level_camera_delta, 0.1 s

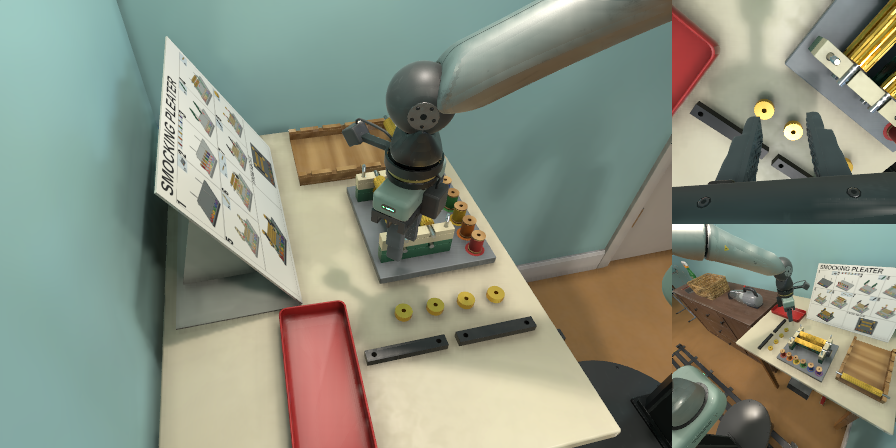R 88 487 451, -1 100 0, 55 1 83, 35. Camera 612, -1 71 71, 100 1 0

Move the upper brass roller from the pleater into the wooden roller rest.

R500488559500541500500
